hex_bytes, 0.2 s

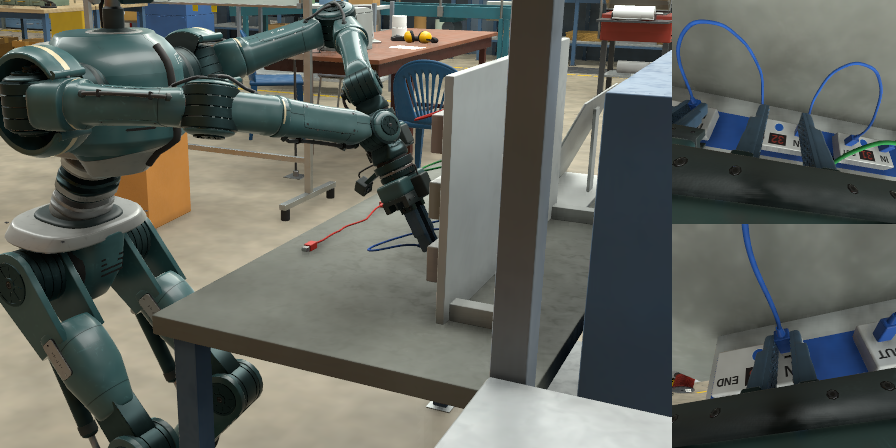R 160 467 1424, 42 88 -22, 46 0 89, 15. L 138 417 1594, 42 88 -21, 46 -1 89, 34. Base. Camera 555, 0 29 96, 100 0 0

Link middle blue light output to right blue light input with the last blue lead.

7987FE837800800800FFF800800800800800800B16800800800
